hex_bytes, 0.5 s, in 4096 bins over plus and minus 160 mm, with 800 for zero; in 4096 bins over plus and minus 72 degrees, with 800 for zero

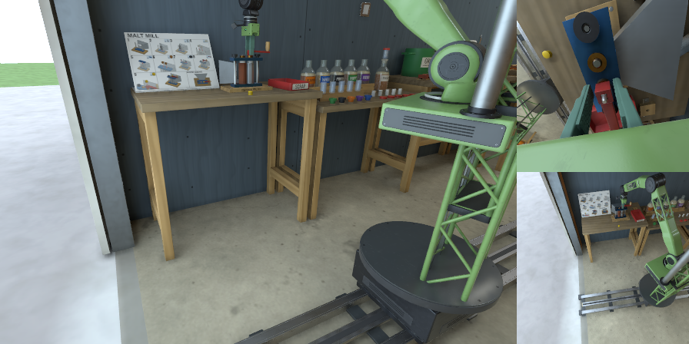R -43 50 1575, -3 100 -1, -44 0 90, 34. Base. Camera 1018, 0 40 92, 100 -1 0

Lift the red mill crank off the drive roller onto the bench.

7FE805803800800800FFF800800800
